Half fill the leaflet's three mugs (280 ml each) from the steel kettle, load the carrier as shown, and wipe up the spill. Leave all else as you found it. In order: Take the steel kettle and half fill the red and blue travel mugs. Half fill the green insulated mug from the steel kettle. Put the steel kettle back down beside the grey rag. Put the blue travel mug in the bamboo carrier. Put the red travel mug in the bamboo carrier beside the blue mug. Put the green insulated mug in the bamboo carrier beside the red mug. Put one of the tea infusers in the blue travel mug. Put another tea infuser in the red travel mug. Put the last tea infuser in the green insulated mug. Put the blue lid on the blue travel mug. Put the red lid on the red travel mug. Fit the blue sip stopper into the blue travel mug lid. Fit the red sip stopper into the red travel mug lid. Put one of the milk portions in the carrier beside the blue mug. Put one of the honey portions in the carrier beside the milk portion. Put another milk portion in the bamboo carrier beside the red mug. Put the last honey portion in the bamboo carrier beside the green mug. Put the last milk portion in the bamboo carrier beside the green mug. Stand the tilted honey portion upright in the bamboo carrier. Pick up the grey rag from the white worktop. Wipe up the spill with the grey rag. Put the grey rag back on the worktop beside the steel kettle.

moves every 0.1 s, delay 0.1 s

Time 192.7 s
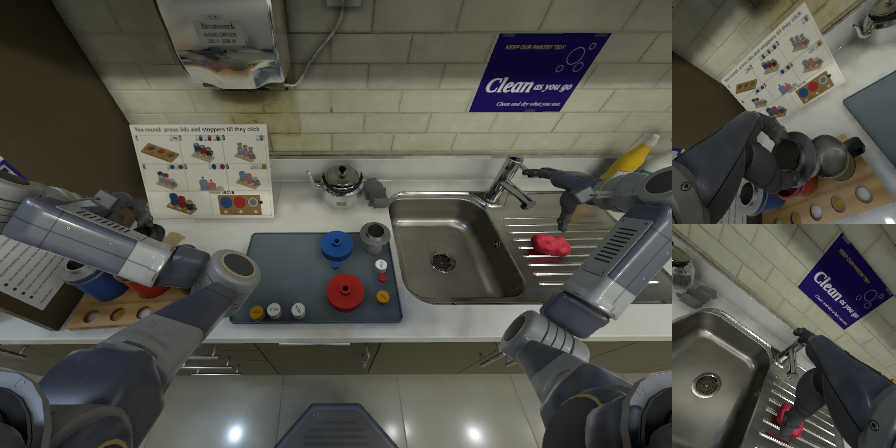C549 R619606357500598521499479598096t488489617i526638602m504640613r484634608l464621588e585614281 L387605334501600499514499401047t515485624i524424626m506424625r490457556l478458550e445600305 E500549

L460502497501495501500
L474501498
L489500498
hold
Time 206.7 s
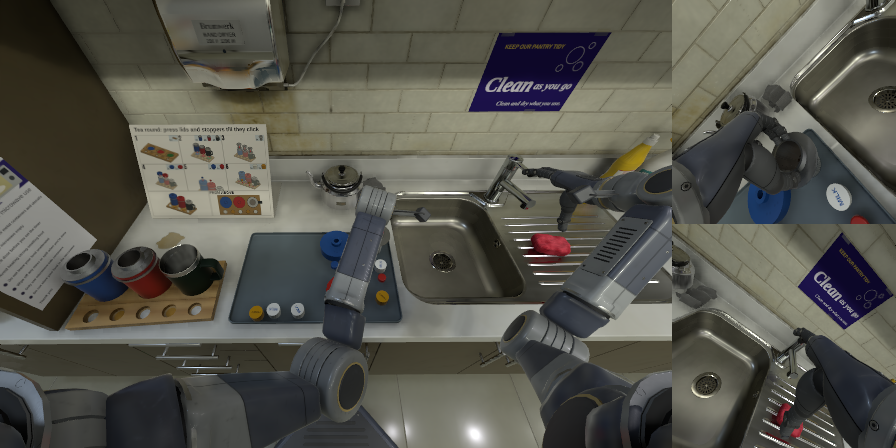C549 R619606357500598521499479598096t488489617i526638602m504640613r484634608l464621588e584614281 L525639366500600500484500401047t515488624i524425625m507426625r490460561l479460555e495608269 E500549

Lr500500497l500500498
L499496499
L499485498m499509498r500499497l500500498
L497471498
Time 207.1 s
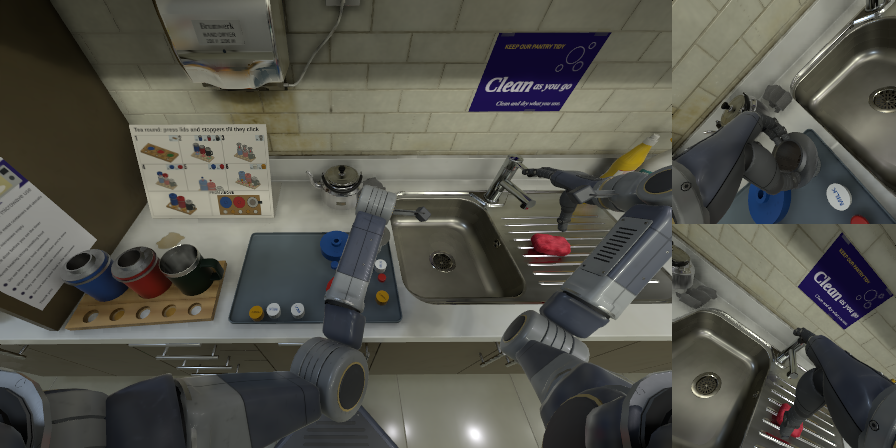C549 R619606357500598521499479598096t488489617i526638602m504640613r484634608l464621588e584614281 L525636366500600500484500401047t515488624i524426625m507426625r491460558l479460553e496607269 E500549

L492458497
L485452496500501500500r499499499l500499499
L474456493e506489506
L463465490500502500500e503494504
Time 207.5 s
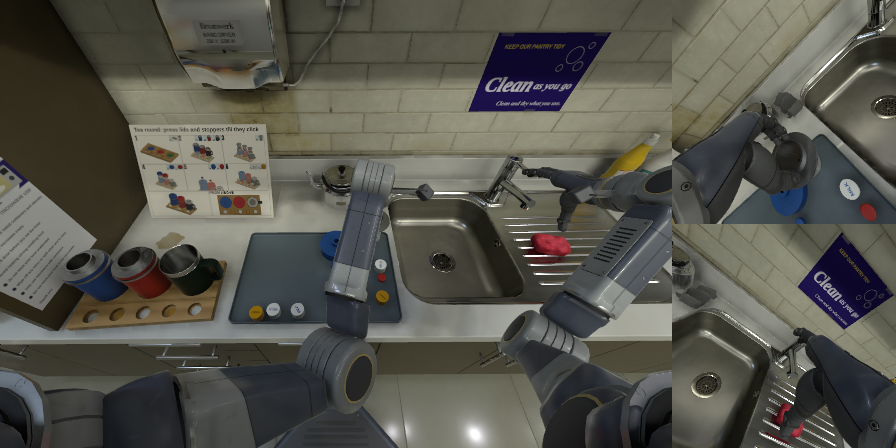C549 R619606357500598521499479598096t488489617i526638602m504640613r484634608l464621588e584614281 L521620365500600501483501401047t515488624i524426625m506426625r490458557l479459552e498604271 E500549

L455477488r500499499
L449486487499502500500
L445493487499502500500
L445496487500503500500
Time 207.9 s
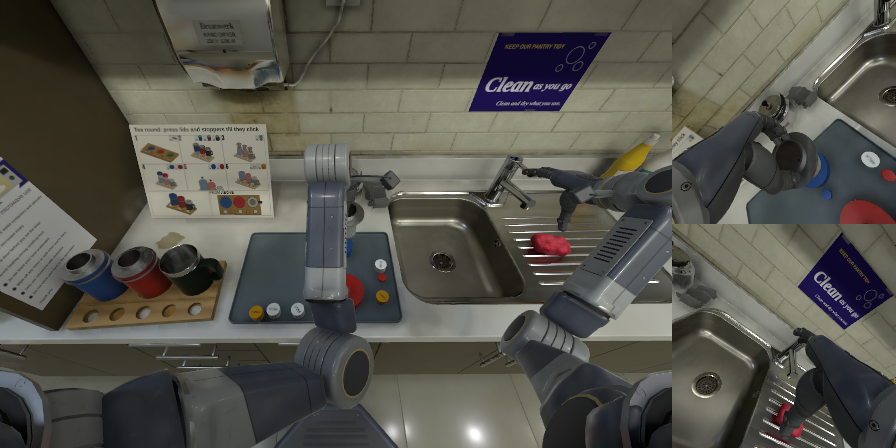C549 R619606357500598521499479598096t488489617i526638602m504640613r484634608l464621588e584614281 L501611360500600500480500402047t515488624i524426625m506426625r490458556l478458551e497604273 E500549

L445497486e489506507
L445496486499502500500e490503510
L445496486499502500500e487502514
L445497486500502500500e485501517
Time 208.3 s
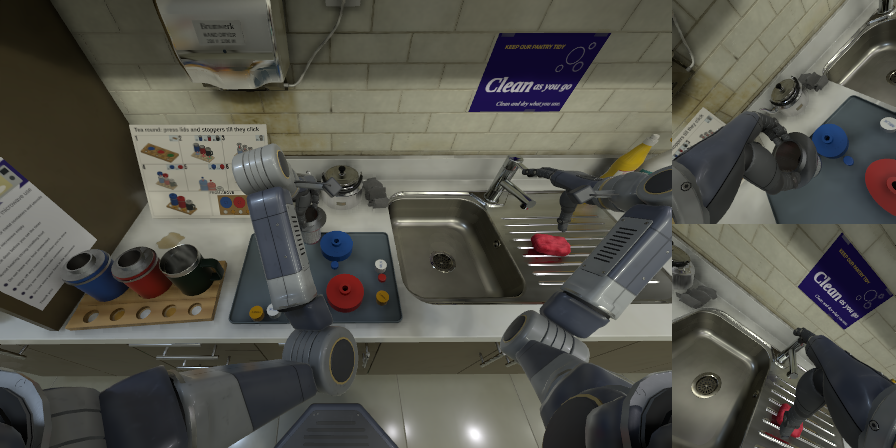C549 R619606357500598521499479598096t488489617i526638602m504640613r484634608l464621588e584614281 L478609355501600500477501403047t515488624i524426625m506426625r490458556l478458551e492607275 E500549

L445496486500503500500e484500519
L446496486e482497523
L446496486499502501500e480496524
L446496486499502501500e476494526
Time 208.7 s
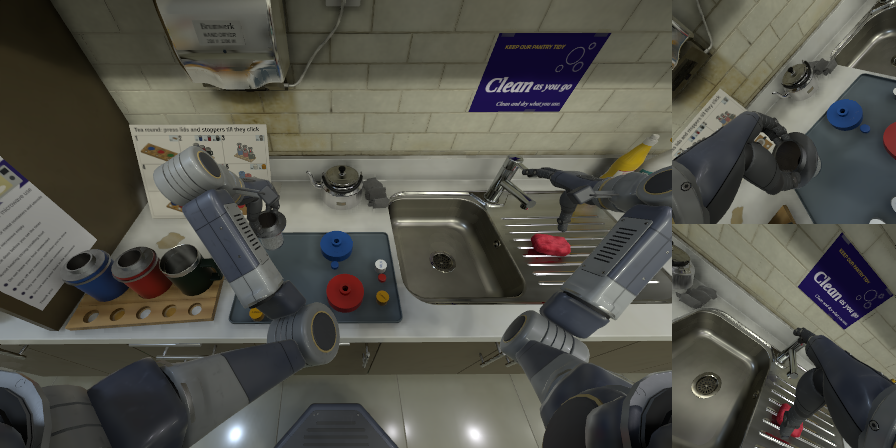C549 R619606357500598521499479598096t488489617i526638602m504640613r484634608l464621588e584614281 L454608349501600500474501404047t515488624i524426625m506426625r490458556l478458551e485608283 E500549

L445496486500502500500e473493527
L445497487500502500500e478485528
L445496487500502500500t500481498e489464534
L445496486500502500500e492449538
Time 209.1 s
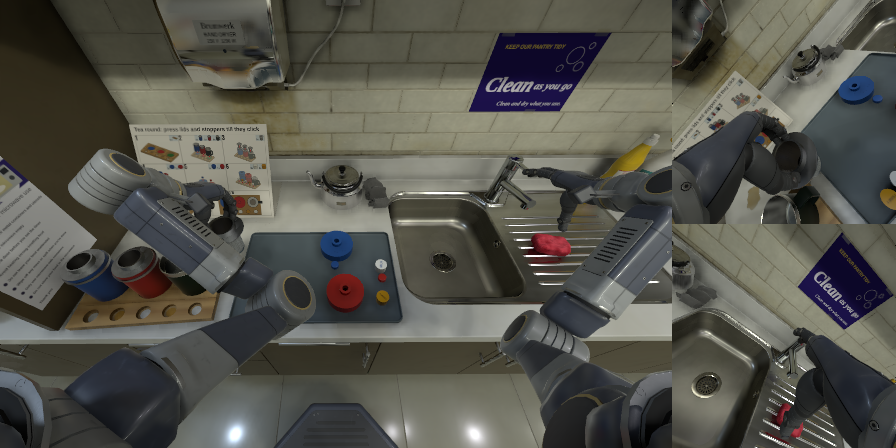C549 R619606357500598521499479598096t488489617i526638602m504640613r484634608l464621588e585614281 L428606342500600500470500405047t515488624i524426625m506426625r490458556l478458551e474599299 E500549

L447497486500503500500e483448536
L448497486499503501500e472455530
L455498488499502501500e470468521
L466500491e474482512
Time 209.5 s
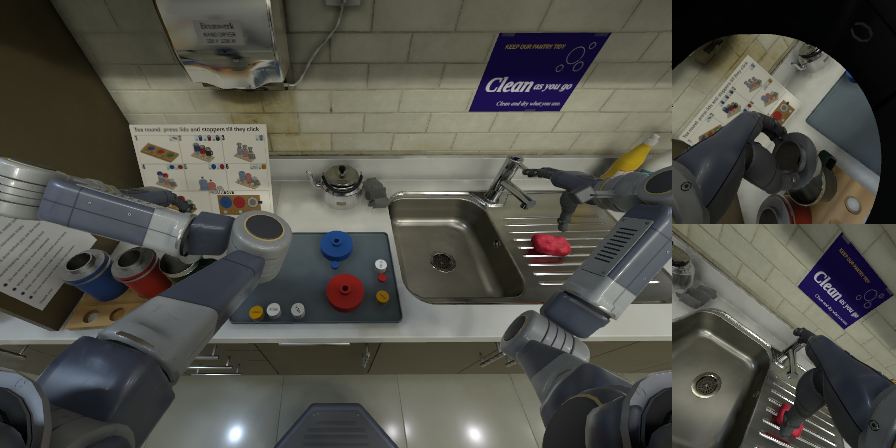C549 R619606357500598521499479598096t488489617i526638602m504640613r484634608l464621588e584614281 L406605337501600500467500406047t514488625i524426625m506426625r490458556l478458551e463580312 E500549

L481501495e486493505
L494500497e496498501
hold
hold
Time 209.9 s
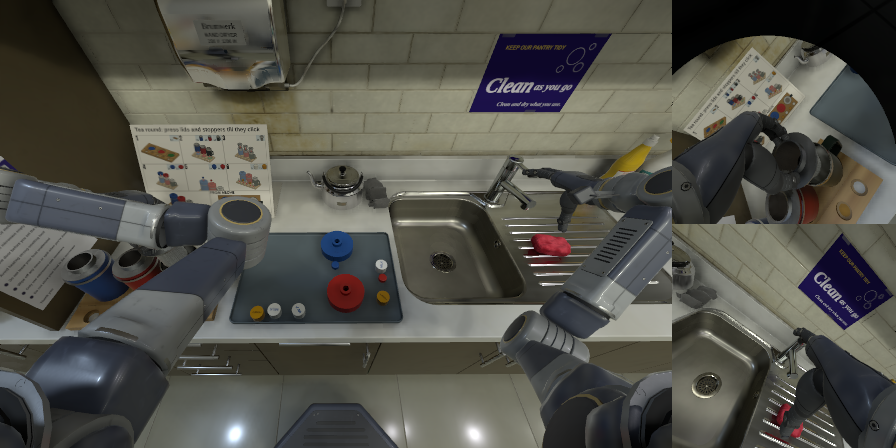C549 R619606357500598521499479598096t488489617i526638602m504640613r484634608l464621588e584614281 L402606336500600500466500406047t514488625i524426625m506426625r490458556l478458551e460578313 E500549

hold
hold
L500499500e503498500
L501501501501500500500e506493501
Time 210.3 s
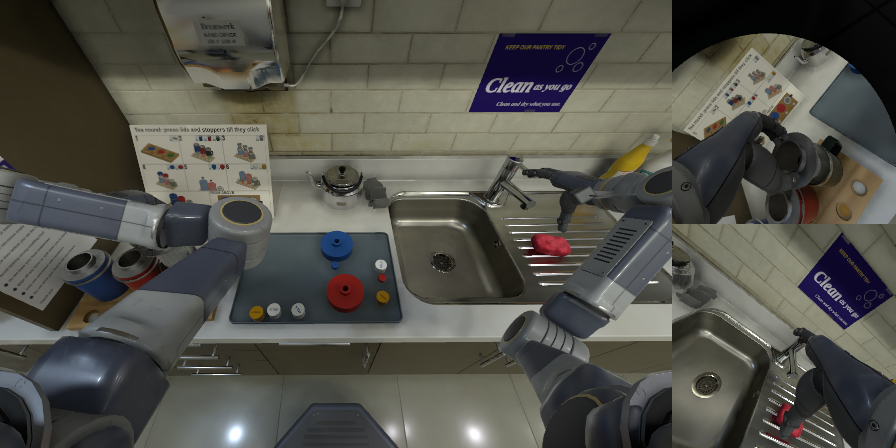C549 R619606357500598521499479598096t488489617i526638602m504640613r484634608l464621588e584614281 L402606336500600500467500406047t514488625i524426625m506426625r490458556l478458551e460578313 E500549

L501513501e509490501
L501525500e510490500
L500530499t502480497e509490500
L499529498e506495500
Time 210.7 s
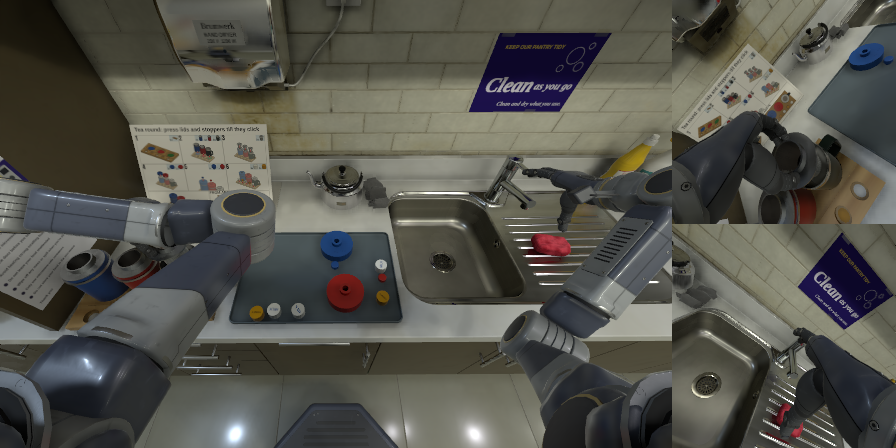C549 R619606357500598521499479598096t488489617i526638602m504640613r484634608l464621588e584614281 L402615337500600500467501406047t514488625i524426625m506426625r490458556l478458551e463573314 E500549

L500523499
L500516499
L500509499
L500505499
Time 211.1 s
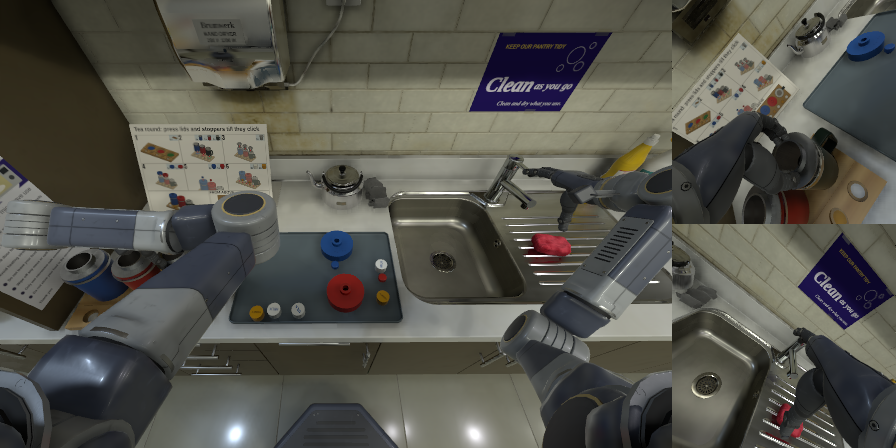C549 R619606357500598521499479598096t488489617i526638602m504640613r484634608l464621588e585614281 L402622337500600500466501406047t514488625i524426625m506426625r490458556l478458551e464574313 E500549

L499505499500500501500
L499505499
L499505499
L499505498
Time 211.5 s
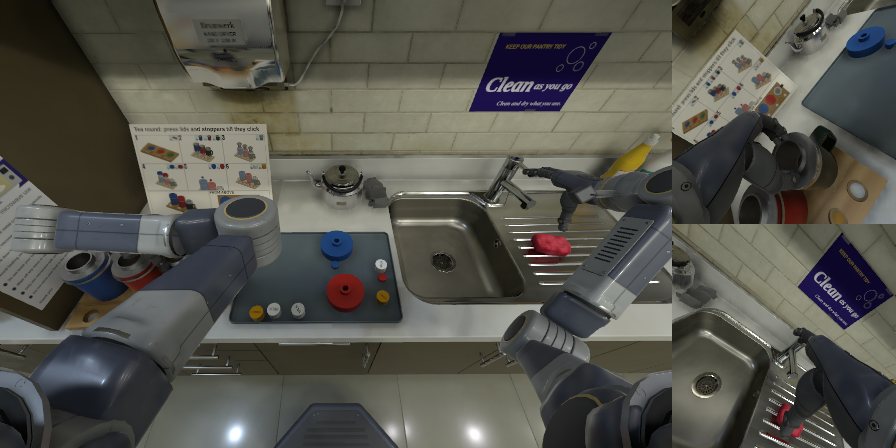C549 R619606357500598521499479598096t488489617i526638602m504640613r484634608l464621588e585614281 L402625337499600500466500406047t514488625i524426625m506426625r490458556l478458551e464576313 E500549

L499503498
hold
hold
hold
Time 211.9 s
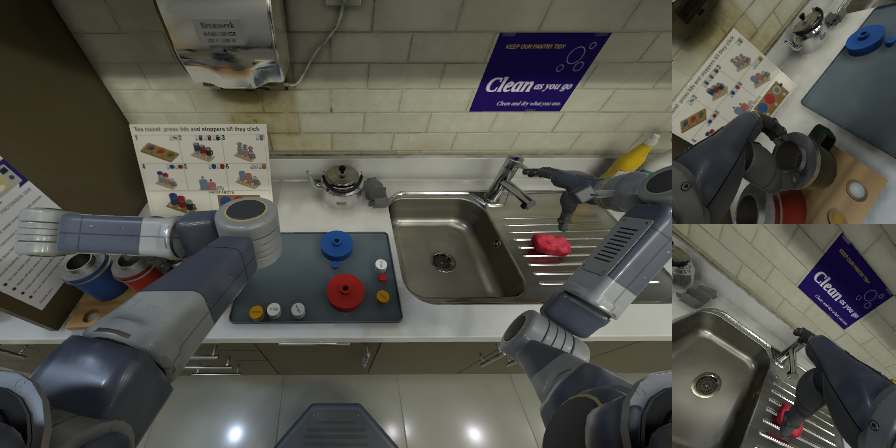C549 R619606357500598521499479598096t488489617i526638602m504640613r484634608l464621588e585614281 L402626337499600500466500406047t514488624i524426625m506426625r490458556l478458551e464577312 E500549

L500500499
hold
L500500499
hold
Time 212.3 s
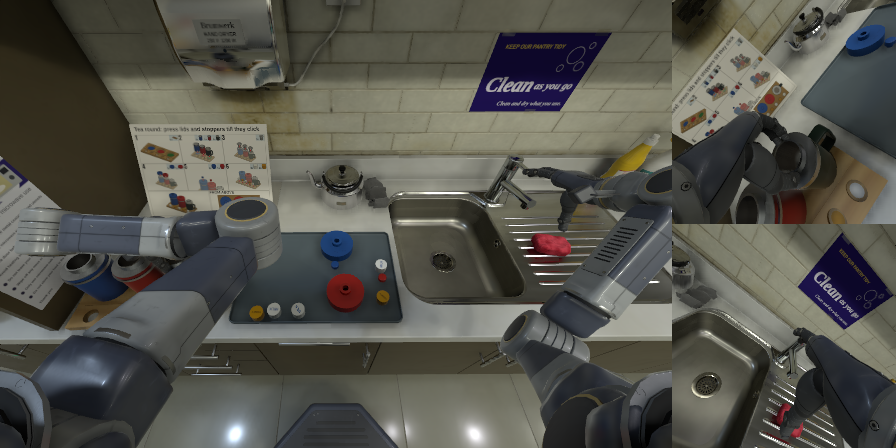C549 R619606357500598521499479598096t488489617i526638602m504640613r484634608l464621588e585614281 L402626337499600500466500406047t514488624i524426625m506426625r490458556l478458551e465577312 E500549

hold
Lt501490499i499505499m500504499
Lt500501500i500501500m500501500
Lt500501500i500498500m500498500
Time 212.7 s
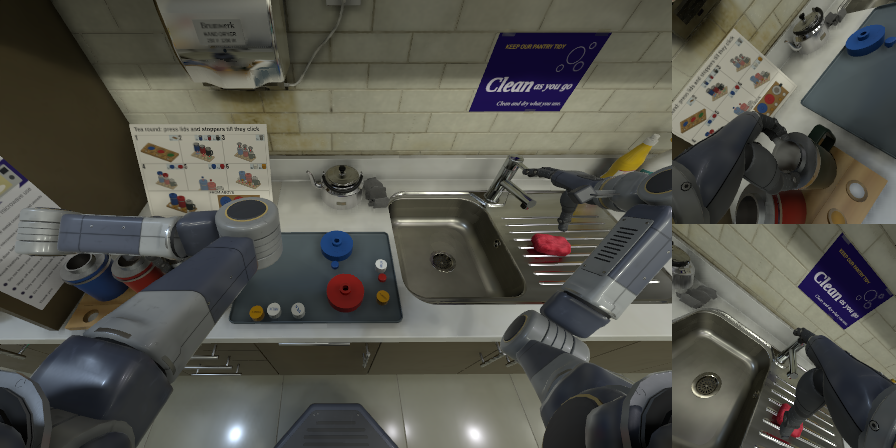C549 R619606357500598521499479598096t488489617i526638602m504640613r484634608l464621588e585614281 L402626337499600500466500406047t514488624i524426625m506426625r490458556l478458551e465577312 E500549

Lt500502500i500497500m500497500
Lt500503500i500496500m500496500
Lt500507500i500490500m500489500r500501502l500501502
Lt501507500i500487500m500488500r500503503l500501504
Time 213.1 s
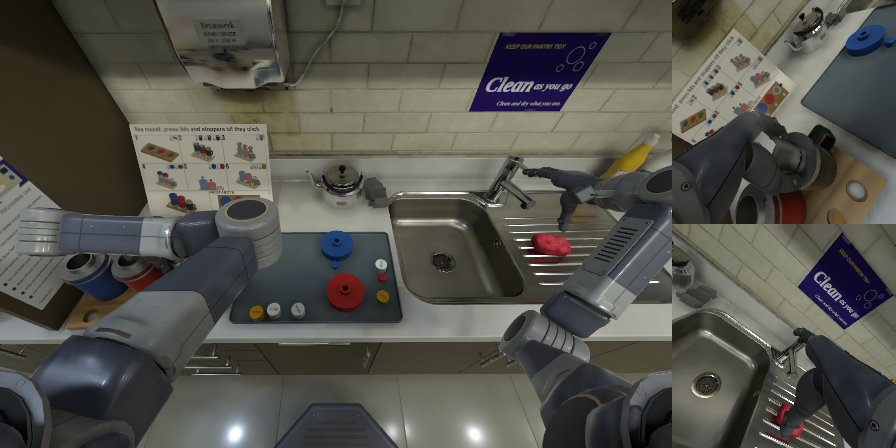C549 R619606357500598521499479598096t488489617i526638602m504640613r484634608l464621588e585614281 L402626337499600500466500406057t514493625i524421625m506421625r490458556l478459552e465577312 E500549

Lt501503500i500491500m500488500r500502506l500501503
Lm500491500r500501504l501501505
Lt500498500r500500503
Lm501500500r500500502l501501504
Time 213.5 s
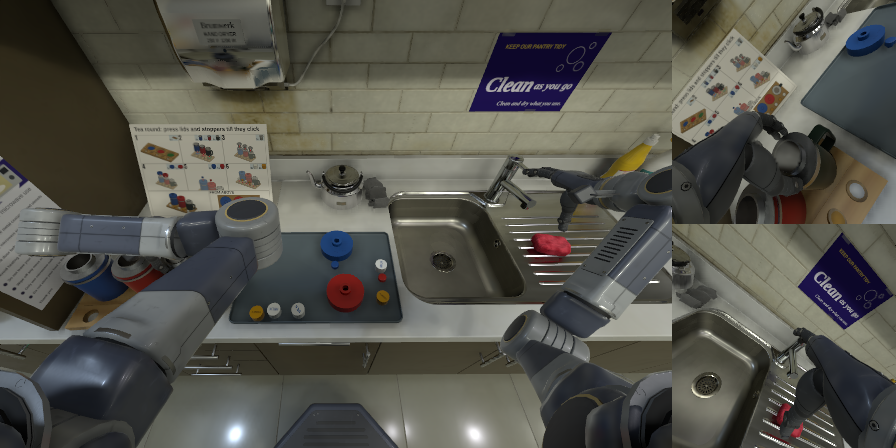C549 R619606357500598521499479598096t488489617i526638602m504640613r484634608l464621588e585614281 L402626337499600500466500406071t515496624i524412625m506408625r490460562l479460557e465577312 E500549

Lm500503500r500500502l500500502
Lr500500502
Lm500502500r500500502l500500501
L500496499r500500502
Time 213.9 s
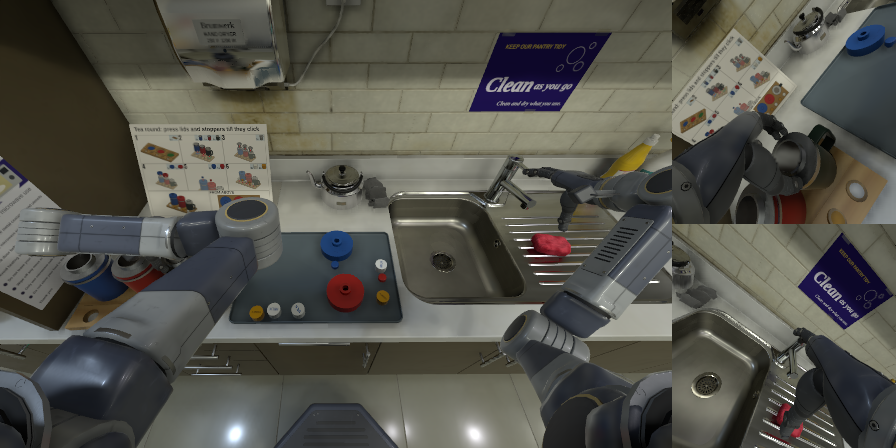C549 R619606357500598521499479598096t488489617i526638602m504640613r484634608l464621588e585614281 L402626337499600500466500406069t515495624i524412625m506411625r490460564l479460559e465577312 E500549

L502488500
L511483502500499499500e512489499
L524483506500497499500e526488494
L535487509500496500500e537490488
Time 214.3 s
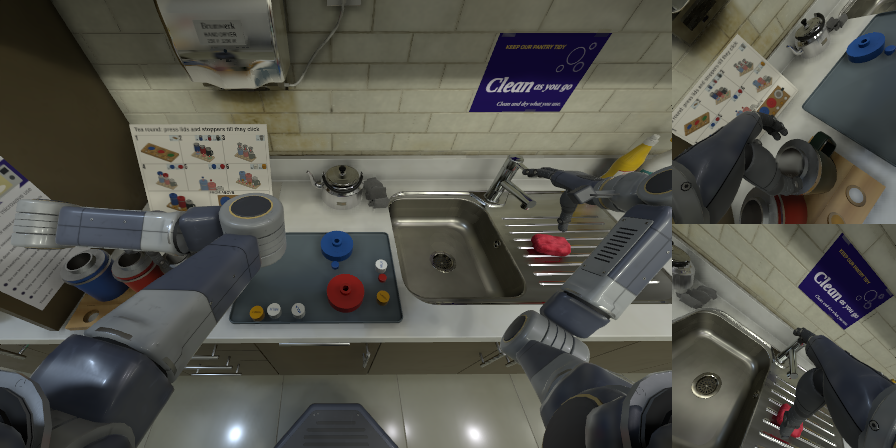C549 R619606357500598521499479598096t488489617i526638602m504640613r484634608l464621588e585614281 L406621338500600500468500405068t515495624i524412625m506411625r490460566l479461560e467575312 E500549

L542493511500496500500e543494482
L545498513500495500500e546497476
L545500513500495500500e544499472
L545500512500495500500e541499469
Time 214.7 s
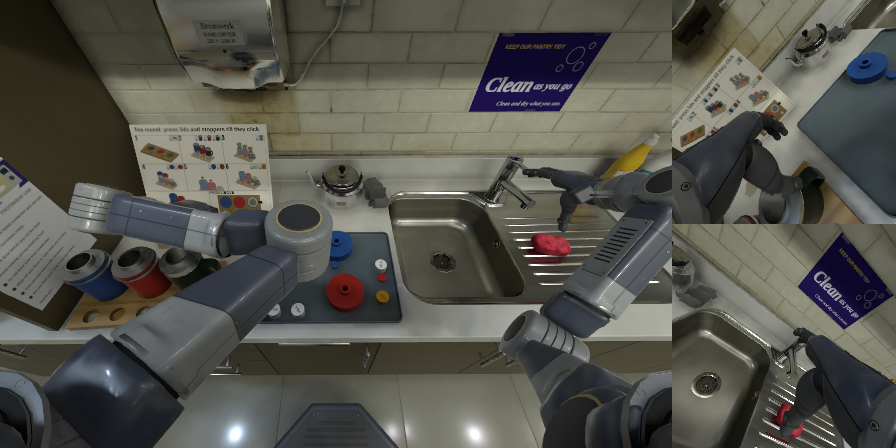C549 R619606357500598521499479598096t488489617i526638602m504640613r484634608l464621588e584614281 L427619344500600500475500403068t515495624i524412625m507411625r490460566l479461560e489571302 E500549

L544499512500495499500e538498468
L540500511500495499500e530497471
L533501509500496500500e523498475
L521501506
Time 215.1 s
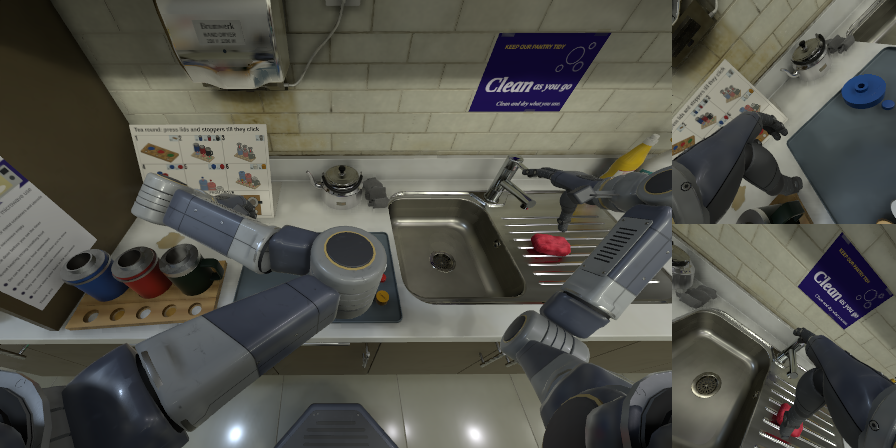C549 R619606357500598521499479598096t488489617i526638602m504640613r484634608l464621588e584614281 L443619349500600500482500402068t515495624i524412625m507411625r490460566l479461560e501571292 E500549

L508500502500499500500
hold
hold
hold
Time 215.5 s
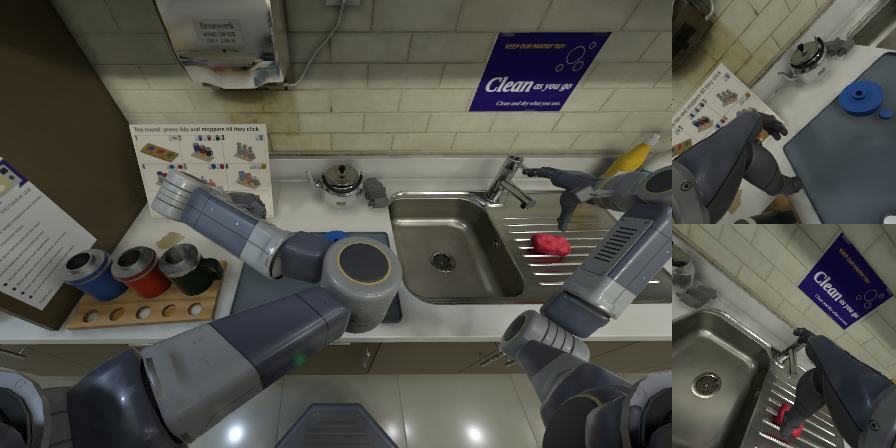C549 R619606357500598521499479598096t488489617i526638602m504640613r484634608l464621588e584614281 L447619350500600500483500401068t515495624i524412625m507411625r490460566l479461560e505570287 E500549

hold
hold
Le496521498
Le491541496
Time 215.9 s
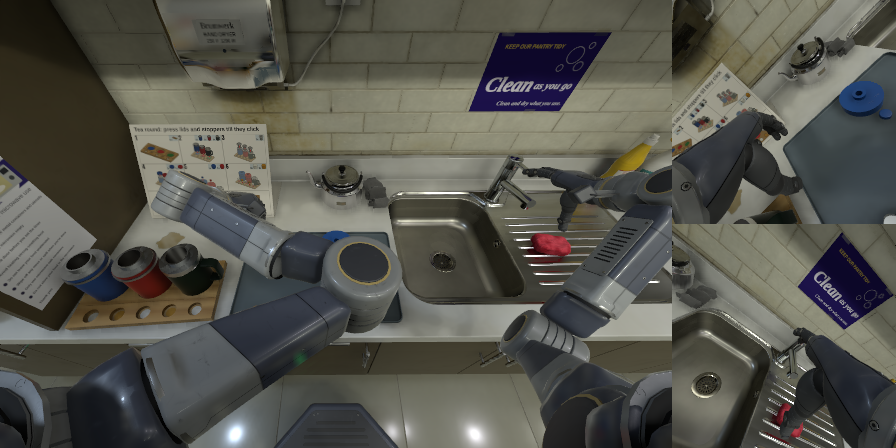C549 R619606357500598521499479598096t488489617i526638602m504640613r484634608l464621588e584614281 L447619350500600500483500401068t515495624i524412625m507411625r490460566l479461560e504570287 E500549

Le486548495
L499500500e482546495
Le479543494
Le477540494
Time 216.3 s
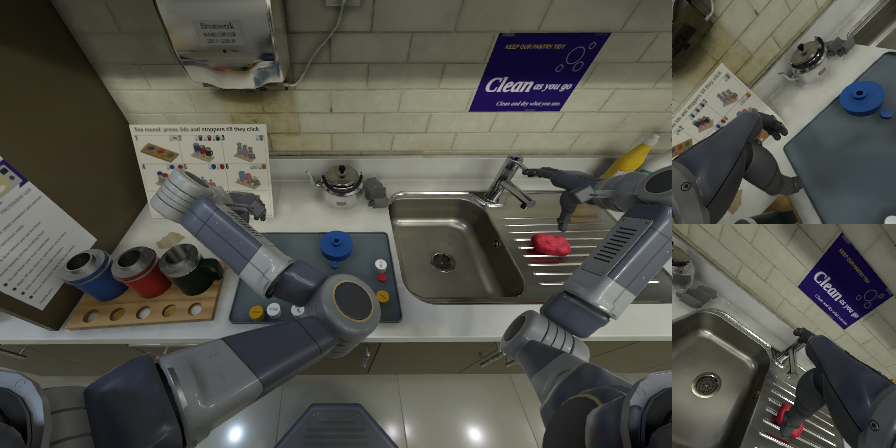C549 R619606357500598521499479598096t488489617i526638602m504640613r484634608l464621588e584614281 L447619351500600500483500401068t515495624i524412625m507411625r490460566l479461560e499589285 E500549

Le474537495
Le472534495
Le471531495
Le470527495
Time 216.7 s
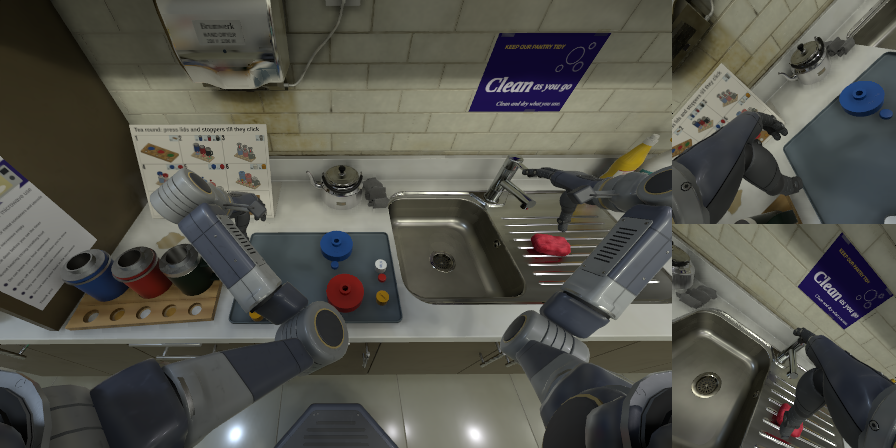C549 R619606357500598521499479598096t488489617i526638602m504640613r484634608l464621588e584614281 L447619350500600500483500401068t515495624i524412625m507411625r490460566l479461560e488606282 E500549

Le469524495
Le469521495
Le469518496
Le470516496
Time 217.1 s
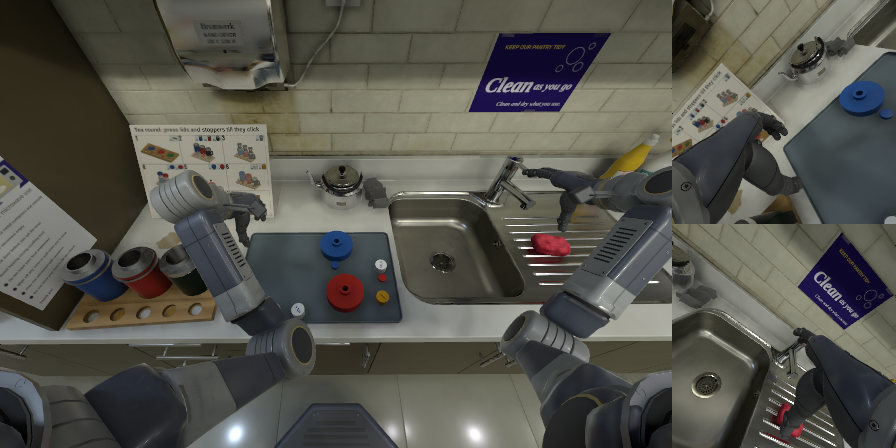C549 R619606357500598521499479598096t488489617i526638602m504640613r484634608l464621588e584614281 L447619350500600500483499401068t515495624i524412625m507411625r490460566l479461560e471619279 E500549

Le470513497
Le471511497
Le472509497
Le473507497
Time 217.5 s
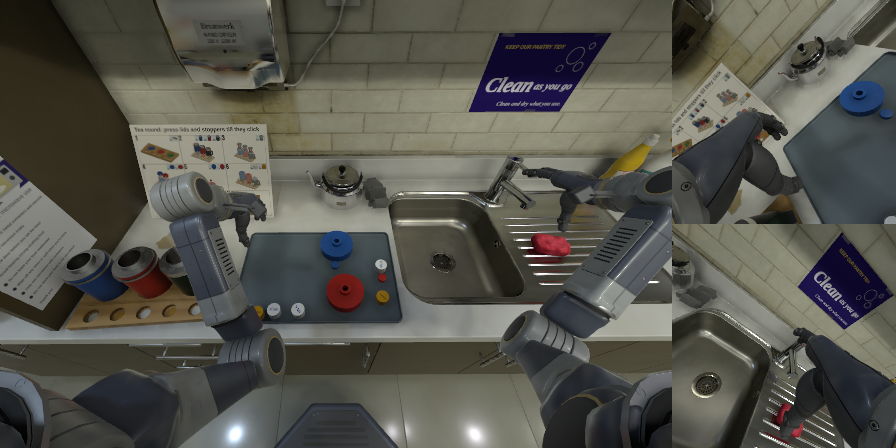C549 R619606357500598521499479598096t488489617i526638602m504640613r484634608l464621588e584614281 L447619350500600500483500401068t515495624i524412625m507411625r490460566l479461560e462623278 E500549

Le477505497
hold
hold
hold
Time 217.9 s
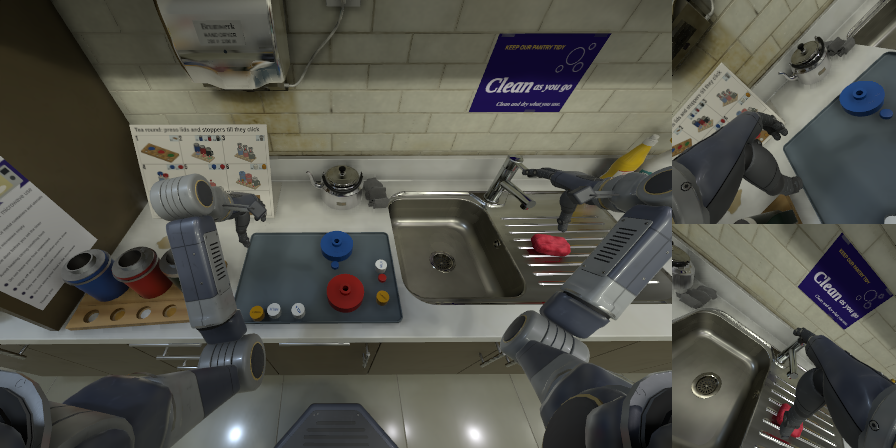C549 R619606357500598521499479598096t488489617i526638602m504640613r484634608l464621588e584614281 L447619350500600500484500401068t515495624i524412625m507411625r490460566l479461560e453625277 E500549

L500499499
L502498501501500500500
L506497504501501499500e497500503
L512495507502501499500e495499505
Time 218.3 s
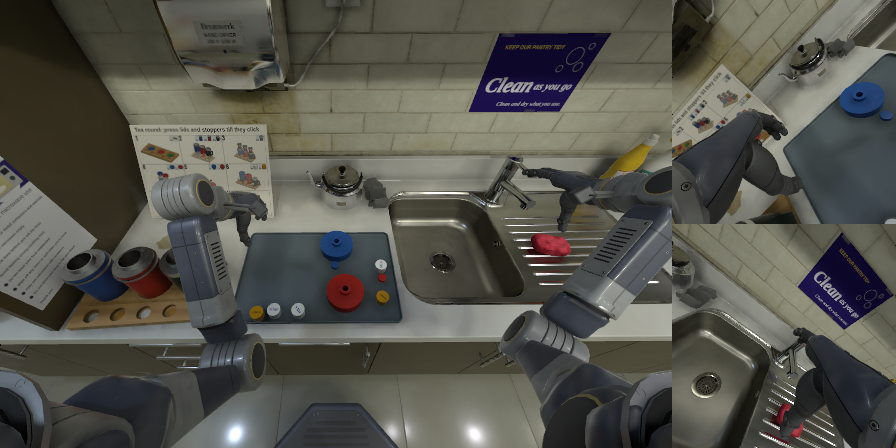C549 R619606357500598521499479598096t488489617i526638602m504640613r484634608l464621588e584614281 L449619352501600500483501402068t515495624i524412625m507411625r490460566l479461560e452625277 E500549

L518494510502501499500e495497506
L524493513503502499500e494496507
L528493515503502498500e493495508
L533493515503502498500e492494510
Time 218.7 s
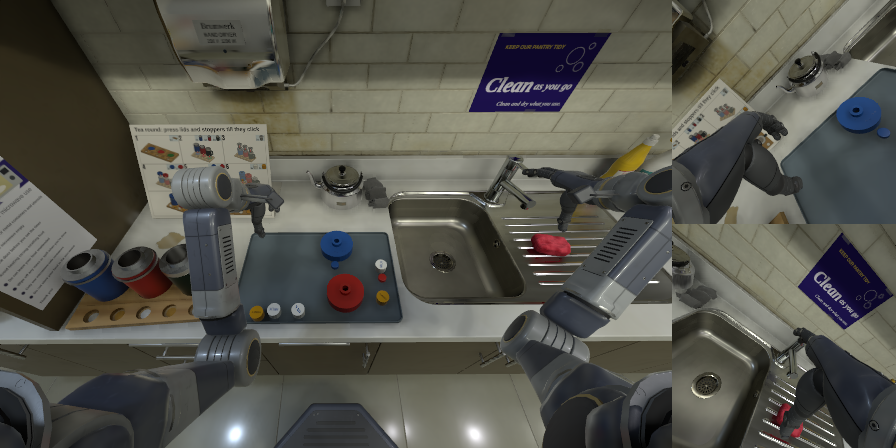C549 R619606357500598521499479598096t488489617i526638602m504640613r484634608l464621588e584614281 L459616358502600504480504402068t515495624i524412625m507411625r490460566l479461560e450623280 E500549

L536494514503502498500e491494511
L539497512502503498500e490493512
L539501510501502498500e489492512
L539504508501501498500e488492512
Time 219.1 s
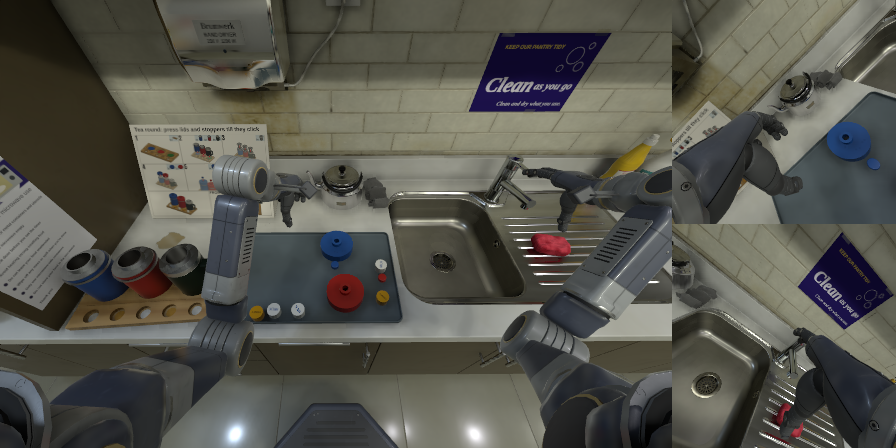C549 R619606357500598521499479598096t488489617i526638602m504640613r484634608l464621588e584614281 L476615364505600506477507403068t515495624i524412625m507411625r490460566l479461560e446620285 E500549

L536509506501501499500e487491512
L533514504500501500500e487490511
L529518502499500500500e487489511
L524521500498499500500e487490511
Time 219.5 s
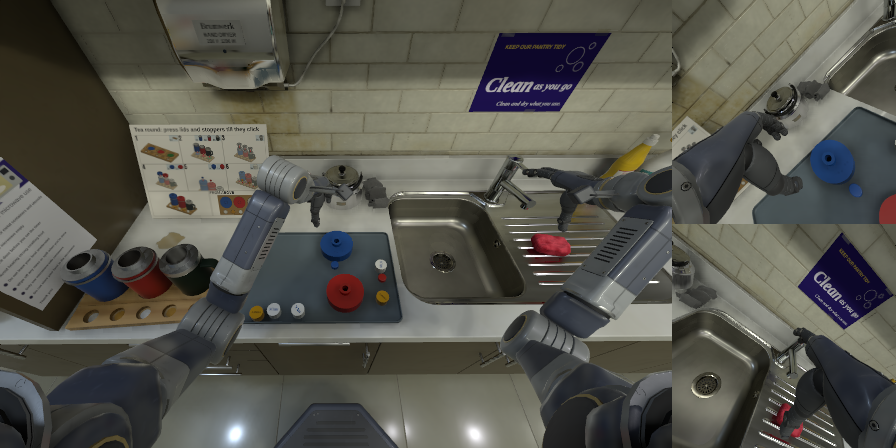C549 R619606357500598521499479598096t488489617i526638602m504640613r484634608l464621588e584614281 L490620366504600506476507403068t515495624i524412625m507411625r490460566l479461560e441617289 E500549

L518523500498498501500e487490510
L513524499498498501500e488490509
L508524498498498501500e489491507
L504522498498497501500e491492506
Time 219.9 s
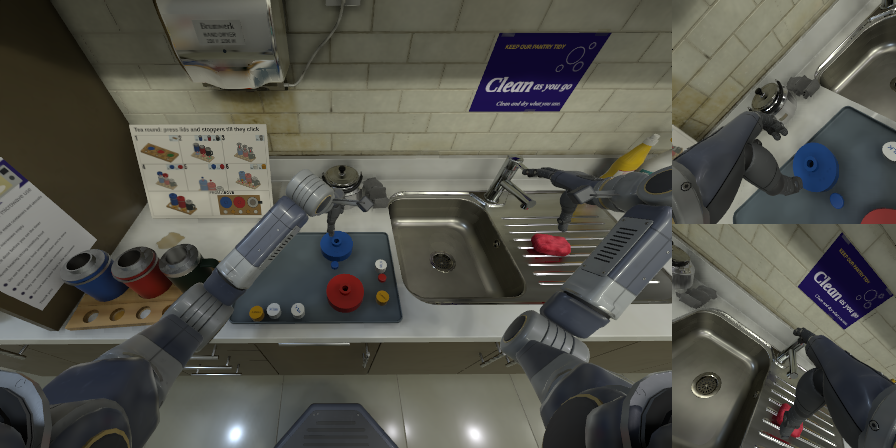C549 R619606357500598521499479598096t488489617i526638602m504640613r484634608l464621588e584614281 L498631366502600502479503402068t515495624i524412625m507411625r490460566l479461560e434612294 E500549

L501519498498497501500e492493505
L499516499499498501500e494494505
L498511499500499501500e496495503
L499506499500499501500e498497502
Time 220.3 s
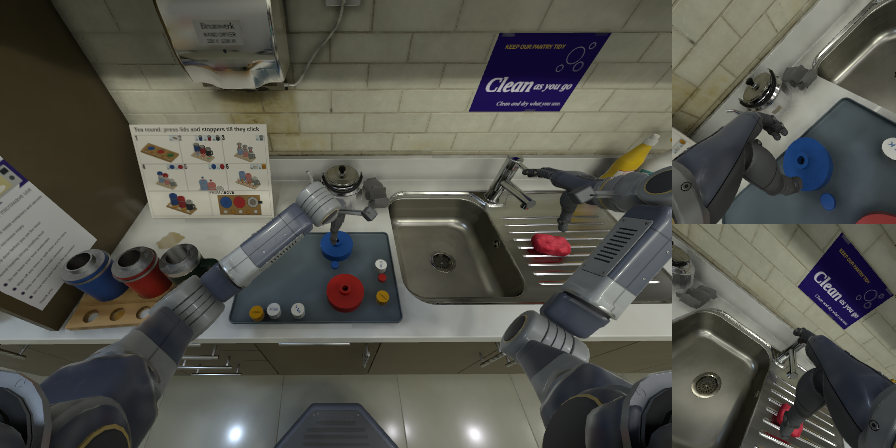C549 R619606357500598521499479598096t488489617i526638602m504640613r484634608l464621588e584614281 L498638366500600500483500402068t515495624i524412625m507411625r490460566l479461560e432610295 E500549

L499502499
hold
hold
hold
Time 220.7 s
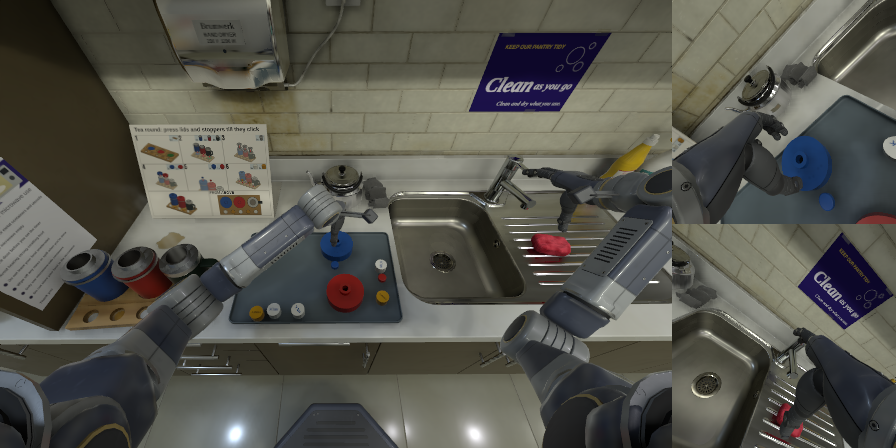C549 R619606357500598521499479598096t488489617i526638602m504640613r484634608l464621588e584614281 L498640366500600500483500401068t515495624i524412625m507411625r490460566l479461560e431609296 E500549

Lt500497500i500503500m500503500
Lt500489500i500511500m500511500
Lt500496500i500502500m500502500
Lt500499500i500502500m500502500
